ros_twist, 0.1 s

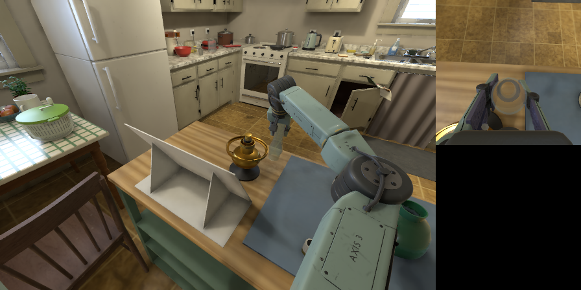R 959 137 950, 48 -3 -88, -5 -100 0, 39. Base. Head 29 35. Camera 233 42 1364, 72 39 -58, 48 -88 0

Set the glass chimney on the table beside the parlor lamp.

twist: {linear: {x: 0.003, y: -0.002, z: -0.021}, angular: {x: 0.00, y: 0.00, z: 0.00}}
gripper: {position: 0.030}
cmd_vel: {linear: {x: 0.000, y: 0.000}, angular: {z: 0.00}}
head: {pan: 0.00, tilt: 0.00}
